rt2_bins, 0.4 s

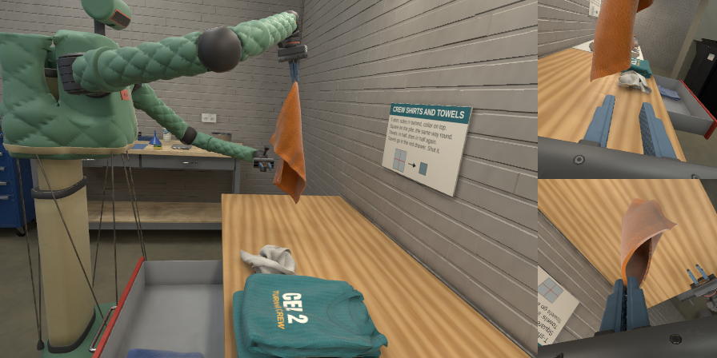R 838 -132 1465, 20 0 -98, -88 43 -18, 3. L 791 167 1029, 3 -100 -7, -100 -3 0, 30. Base. Camera 542 -1461 1387, 16 96 -24, 99 -14 7

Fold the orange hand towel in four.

0 128 130 129 139 129 74 250 128 128 128 128 128 128 186 128 128 128
